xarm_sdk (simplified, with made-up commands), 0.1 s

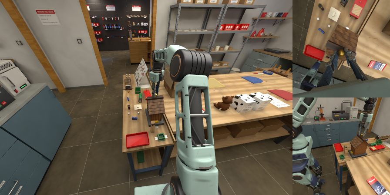R 625 -5 280, 0 0 -100, 71 -71 0, 26. Base. Camera 5 126 739, 78 -8 -62, -10 -100 0
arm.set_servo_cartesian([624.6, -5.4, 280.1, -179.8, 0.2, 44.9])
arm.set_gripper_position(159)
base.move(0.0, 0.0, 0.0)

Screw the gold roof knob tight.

arm.set_servo_cartesian([626.0, -3.6, 280.2, -180.1, -0.2, 17.9])
arm.set_gripper_position(1)
base.move(-0.2, 0.0, 0.0)
